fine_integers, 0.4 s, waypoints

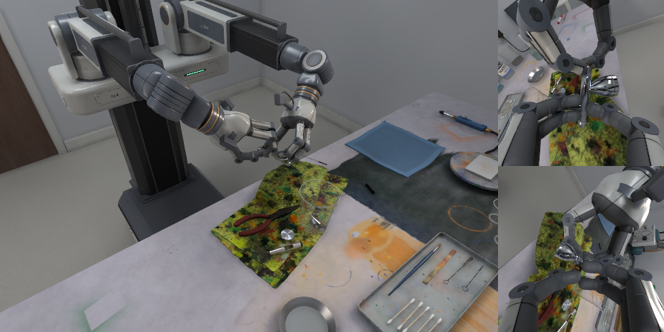R 710 4 131, 24 70 -67, 50 50 71, 0, tips 0 -9 128, 12 9 130, -12 4 128. L 718 35 101, 32 -73 -60, -91 -5 -42, 5, tips 0 15 130, 12 -7 130, -12 -7 131. Camera 1149 -351 543, -65 44 -62, 59 81 -3
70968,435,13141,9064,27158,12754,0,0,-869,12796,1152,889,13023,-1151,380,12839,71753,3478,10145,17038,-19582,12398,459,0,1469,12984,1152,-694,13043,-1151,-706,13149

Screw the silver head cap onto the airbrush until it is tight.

70505,335,12822,22329,23260,13294,0,0,-369,12596,1151,191,12795,-1151,213,12752,71825,3444,10157,17088,-19553,12382,0,0,-343,11879,1152,996,11674,-1152,1006,11912
